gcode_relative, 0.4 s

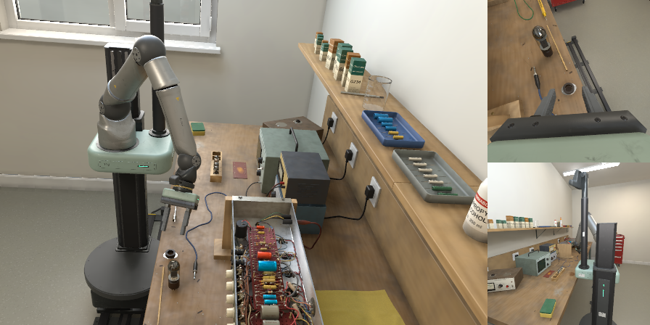R 502 269 81, 62 -17 -76, -26 -97 0, 51. Base. Camera 1519 376 906, -87 8 -49, 5 100 8

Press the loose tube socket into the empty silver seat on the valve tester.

G91 G1 X2.9 Y-0.4 Z-2.2
